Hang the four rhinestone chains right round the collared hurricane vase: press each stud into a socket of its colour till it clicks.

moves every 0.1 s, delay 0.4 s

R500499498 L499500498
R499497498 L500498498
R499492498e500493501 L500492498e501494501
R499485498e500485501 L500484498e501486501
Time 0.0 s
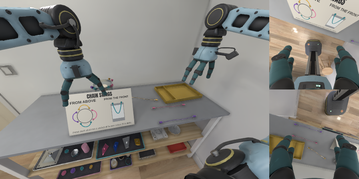C533 R573544347500600500412500452112t519434631i519566631m481566631r481434631e596511277 L454550320500600500588500548112t519566631i519434631m481434631r481566631e428510249 E471532

R500476498e500477501 L499476498e501478501
R500469498e498473502 L499469498e502474501
R500467498e498471502 L499467498e503473502
R499467498e498471502 L500468498e503473502
R499469498e499472502 L500470498e502473502
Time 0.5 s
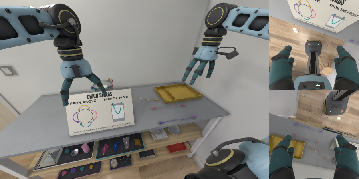C533 R573544347500600500412500452112t519434631i519566631m481566631r481434631e596511276 L454549320500600500588500548112t519566631i519434631m481434631r481566631e428510249 E471532

R499470499e499472501 L500471498e501473501
R500472499e500472501 L499472498e501473501
R500471498e500472501 L499472498e501473501
R500473498e500473501 L499473498e500473501
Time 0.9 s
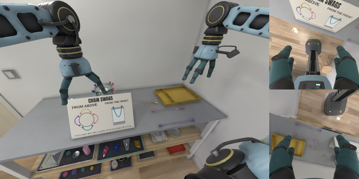C533 R573543347500600500412500452112t519434631i519566631m481566631r481434631e595510277 L454548320500600500588500548112t519566631i519434631m481434631r481566631e428510249 E471532

R499472498e500473501 L499472498e501473501
R499472498e500473501 L500473498e501473501
R499473498e500473501 L500474498e500473501
R500478498e502474500 L500479498e498474501
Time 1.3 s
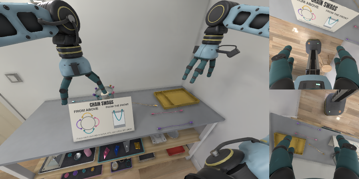C533 R573542347500600500412500452112t519434631i519566631m481566631r481434631e595510277 L454548320500600500588500548112t519566631i519434631m481434631r481566631e428510249 E471532

R500486498e502482500 L499486498e498482501
hold
hold
hold
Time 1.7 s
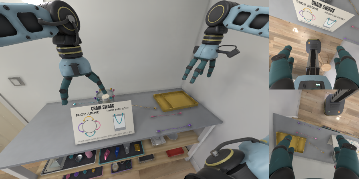C533 R573543347500600500412500452112t519434631i519566631m481566631r481434631e595510277 L454548320500600500588500548112t519566631i519434631m481434631r481566631e428510249 E471532

hold
B500500498
B501502493
B501503486
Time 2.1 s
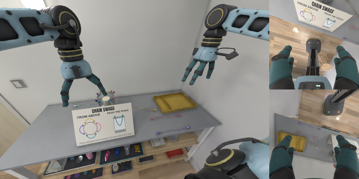C533 R573544347500600500412500452112t519434631i519566631m481566631r481434631e596511277 L453550320500600500588500548112t519566631i519434631m481434631r481566631e428510249 E471532

B502504479
B503506473
B503508466
B504509460
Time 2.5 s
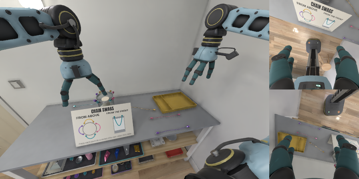C533 R573544347500600500412500452112t519434631i519566631m481566631r481434631e596511277 L453550320500600500588500548112t519566631i519434631m481434631r481566631e427510249 E471532

B505510454
B505511449
B505512444
B506513439
